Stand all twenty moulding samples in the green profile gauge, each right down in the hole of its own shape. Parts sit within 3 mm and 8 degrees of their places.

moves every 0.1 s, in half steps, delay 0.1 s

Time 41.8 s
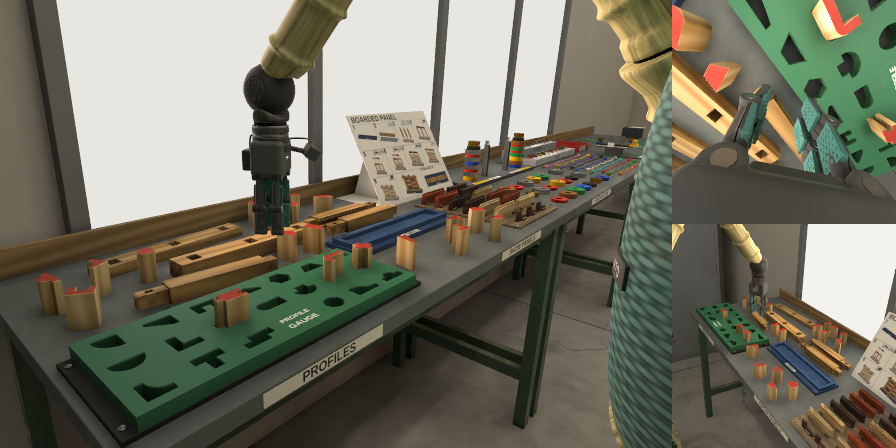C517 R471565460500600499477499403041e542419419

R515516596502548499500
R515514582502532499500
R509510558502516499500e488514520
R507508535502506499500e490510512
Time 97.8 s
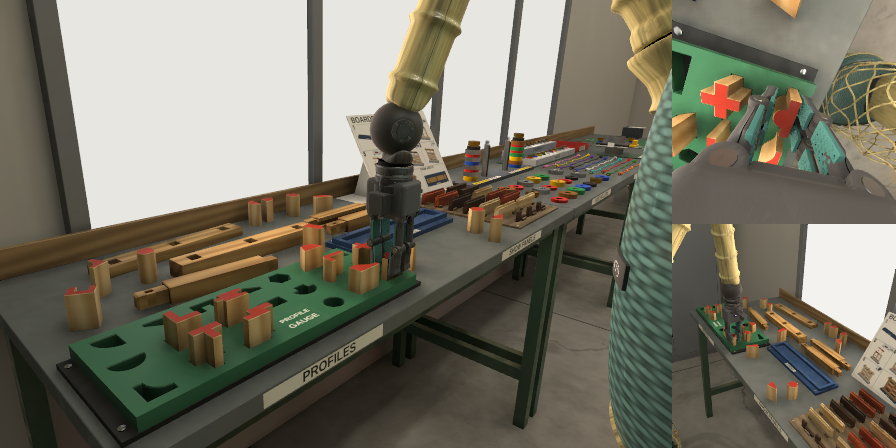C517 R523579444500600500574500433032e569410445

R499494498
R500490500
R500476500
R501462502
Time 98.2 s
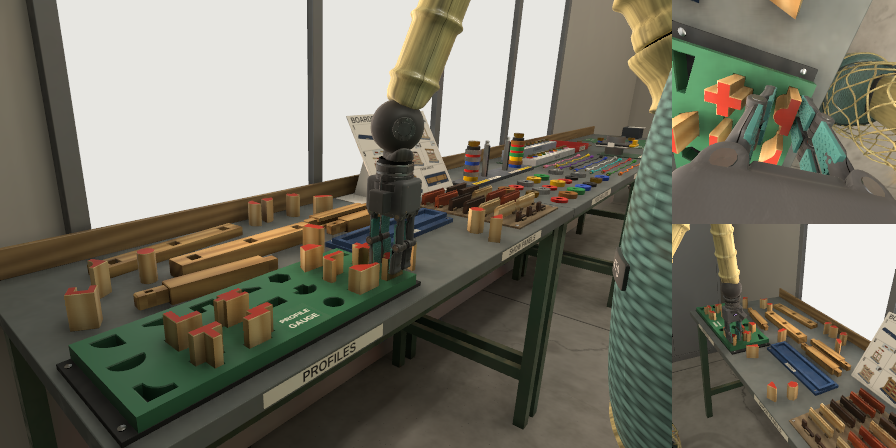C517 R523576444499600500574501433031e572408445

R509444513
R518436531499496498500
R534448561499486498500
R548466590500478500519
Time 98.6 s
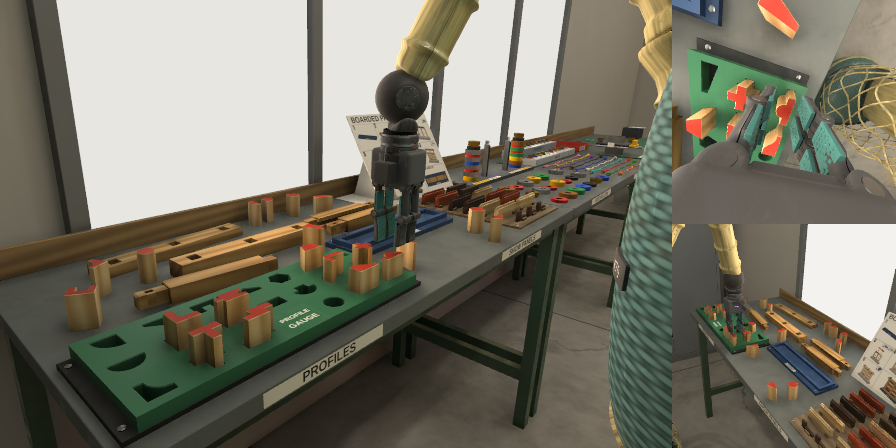C517 R527564451500600500577500436031e591404451

R557484599500474500500
R565496597500472500500
R571504594502472499500
R572506593502470499500e597530563
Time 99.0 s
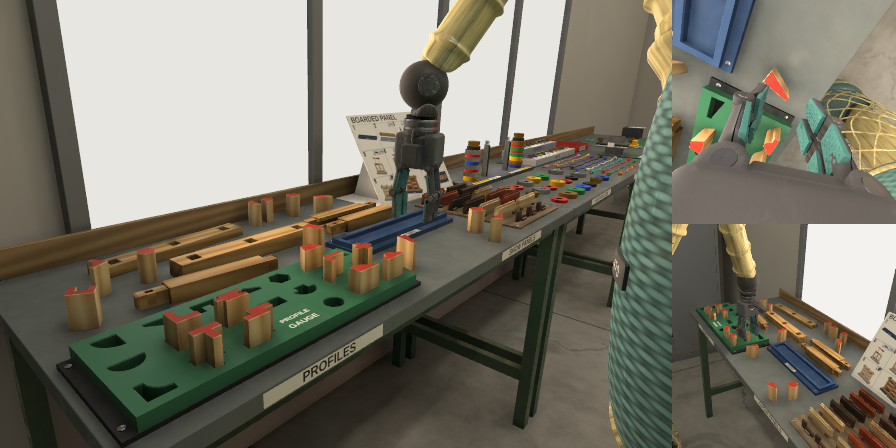C517 R541562473499600499589501454050e614408468

R569508586502472499500e562512525
R564508582502474499500e506484472
R562506578503474496500e477474455
R567506583504472498500e479480468
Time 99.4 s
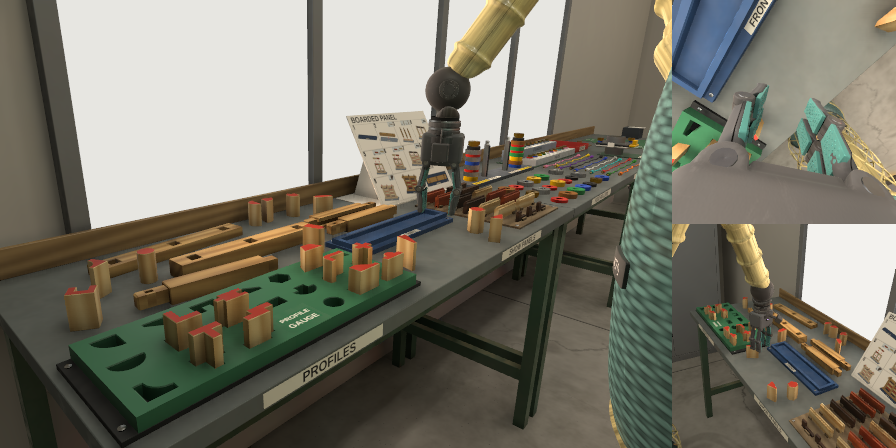C517 R555564492499600499596500473050e622408468

R573508591504472498500e491492487
R579512597502470499500e497500499
R576512596502470499500e502506508
R575510590504472498500e505508515
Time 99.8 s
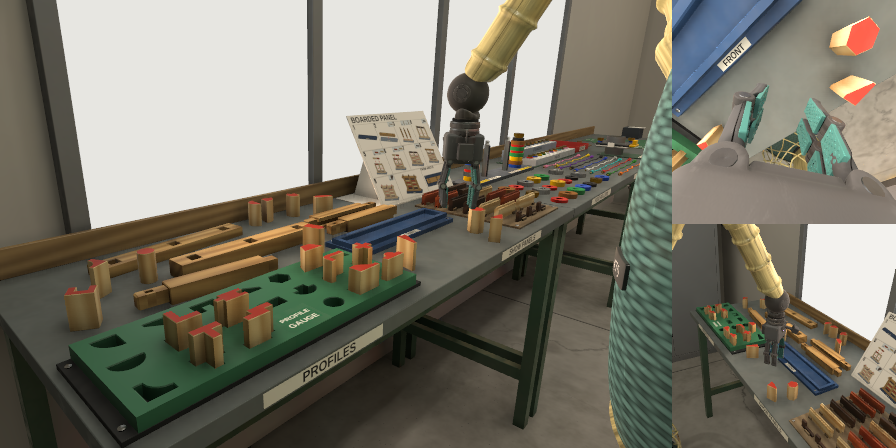C517 R570566510499600499600501493050e623408468

R571508583504476498500e506512520
R564510577502484499500e506512520
R549508560502490499500e504512516
R531504538e500506509
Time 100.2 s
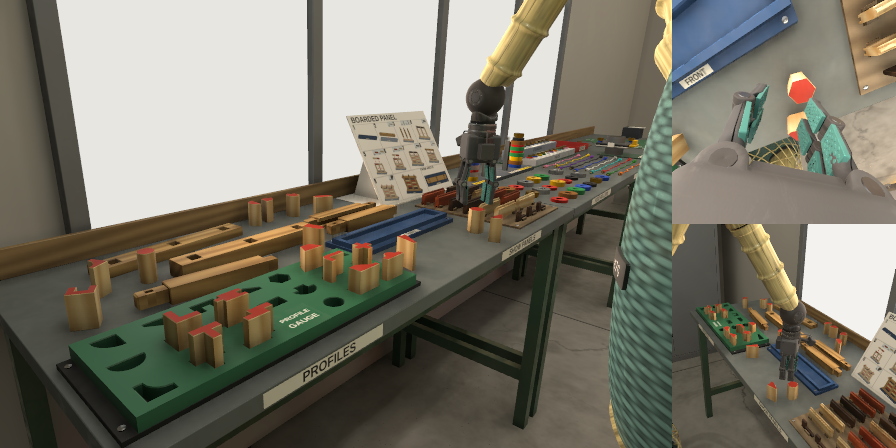C517 R585569528499600499600501509050e627412474

R515500517e495502503
hold
hold
hold
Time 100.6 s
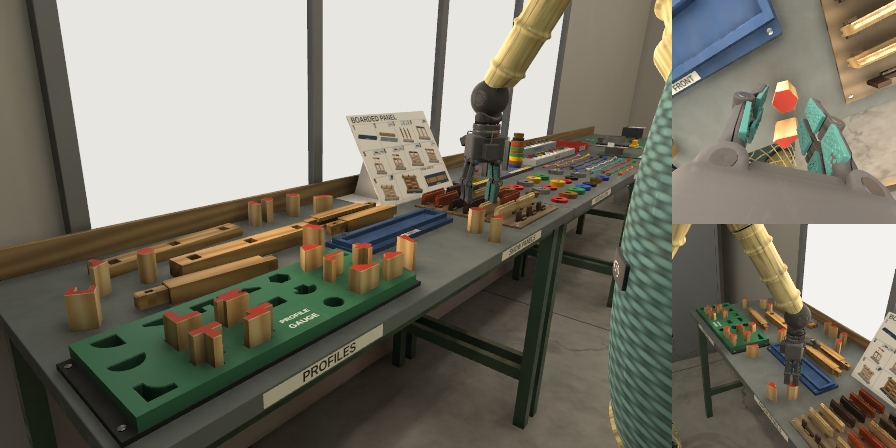C517 R587569531500600500600501509050e627412474

hold
R501512502500498500500
R501526502
R501540502500498500500
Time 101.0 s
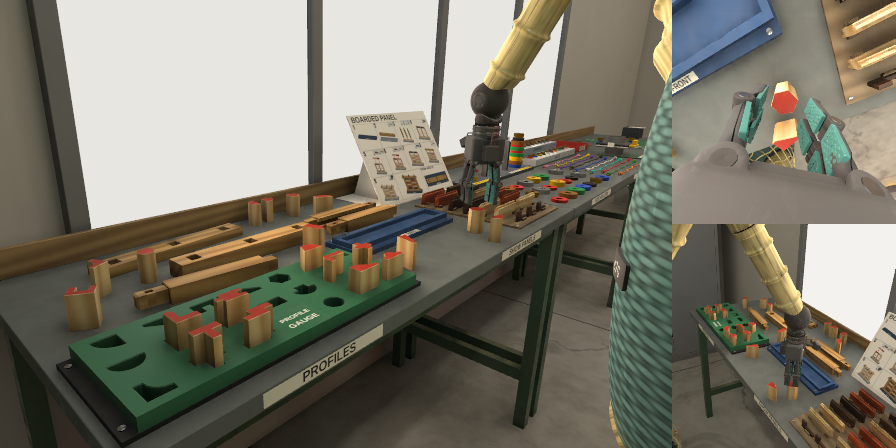C517 R587571531500600500599500510050e627412475

R500546500
R500538500
R500524500
R499510498
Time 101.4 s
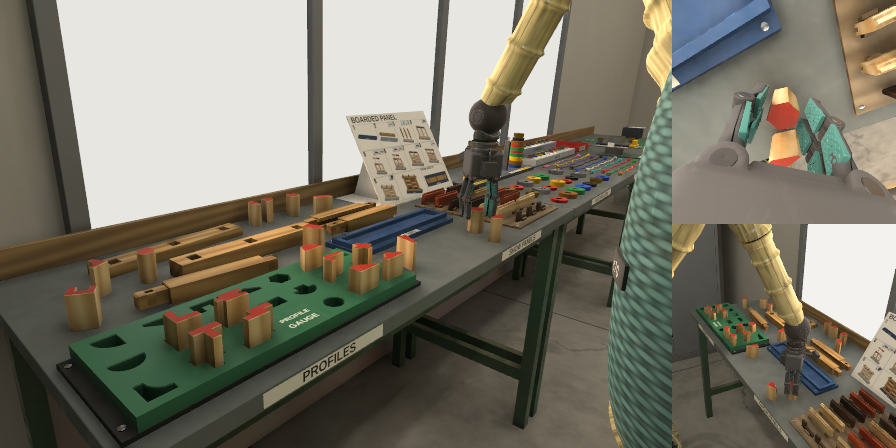C517 R587580531500600500599500511050e623418482

hold
hold
hold
R500498500500500500477
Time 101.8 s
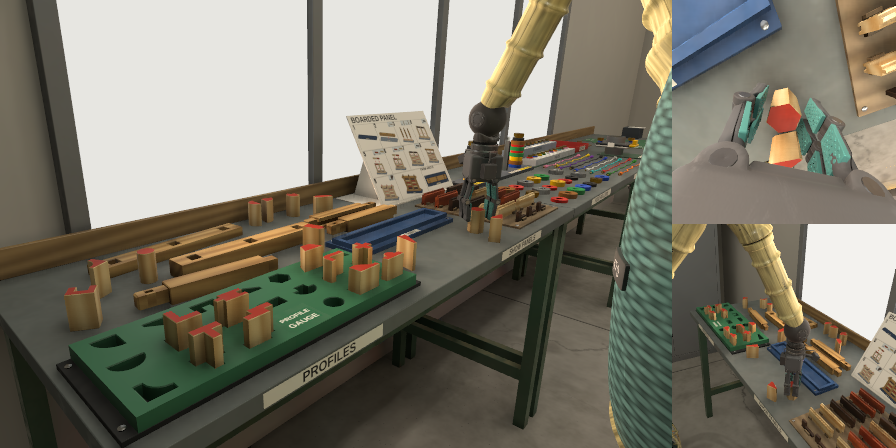C517 R587580531500600500599500511050e623418482

hold
hold
hold
R499496498
R499480498
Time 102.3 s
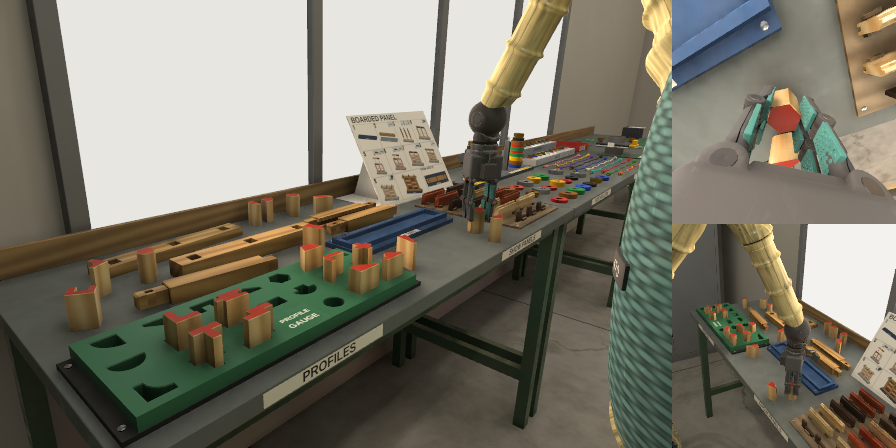C517 R587580531500600500599500511034e623418482

R499458498500500500490
R498428496e517464451
R493410490e496450430
R465418466e471450425
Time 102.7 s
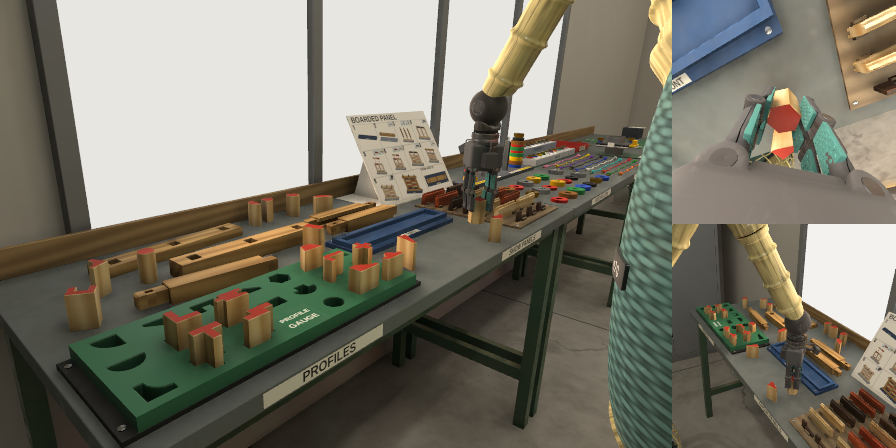C517 R587569531499600500599501511034e625410472

R434436442499498498500e456458428
R416462428499496498500e449470440
R410480420500496500500e449478452
R407490419498496501500e448484459
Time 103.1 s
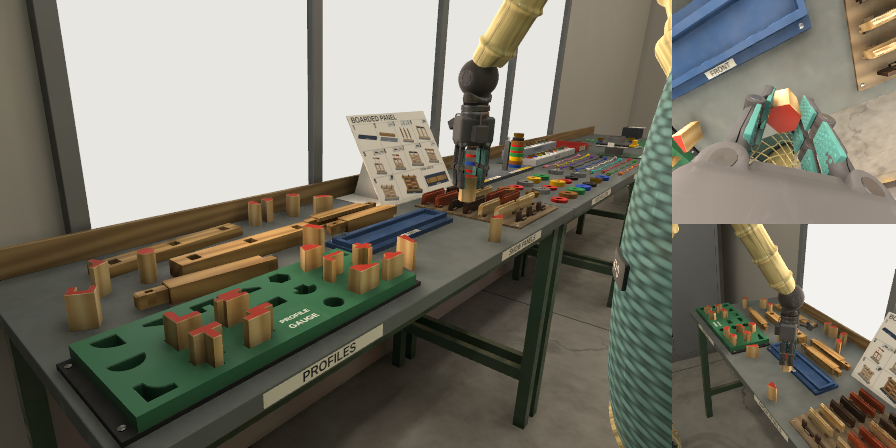C517 R572557518501600500599499513034e613402457

R406494418498496501500e447488462
R405496416499494503500e445490463
R408498417499494503500e446492465
R406498418498494501500e446496465
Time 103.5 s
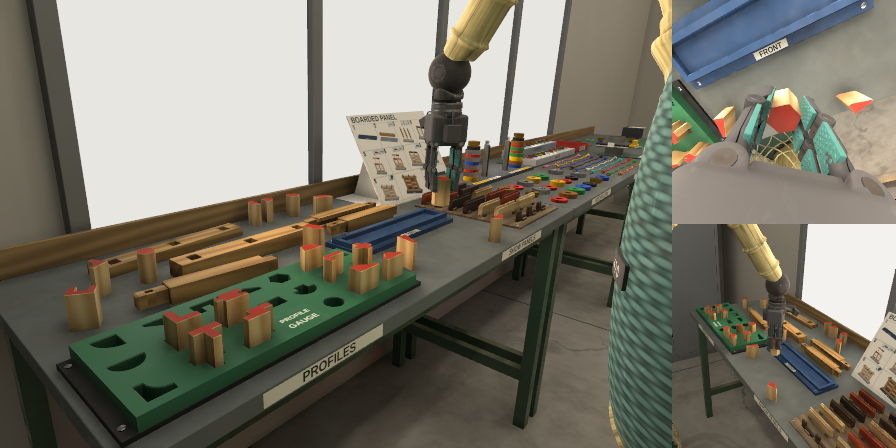C517 R552555500500600501599499517034e600400448

R406500418498494501500e446500465
R405502416e445502463
R406502418499496503500e443504464
R406502418499494503500e443506464
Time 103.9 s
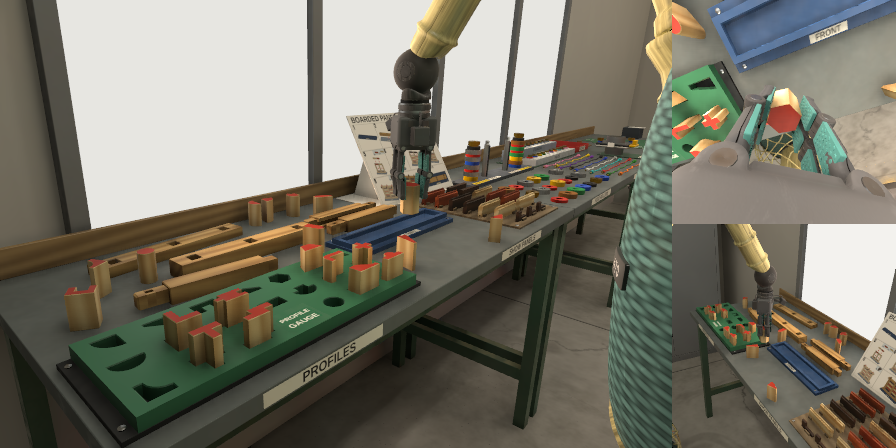C517 R532556481501600500598499520034e586400438

R405504419498494501500e443508464
R405506419498494501500e443512464
R405506416499494503500e444514461
R406504418499494503500e446514460
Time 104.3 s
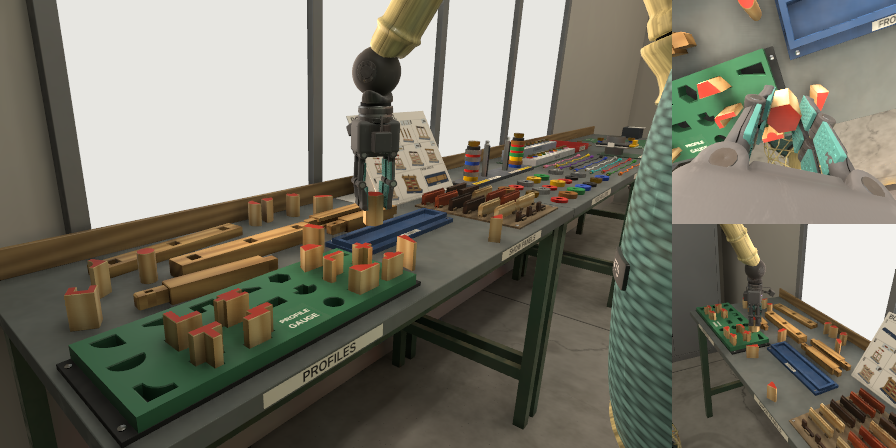C517 R511557463501600501597499525034e572402427

R406504418e443518459
R405506419498496501500e444520461
R407506419498494501500e446522460
R414506425e450522460
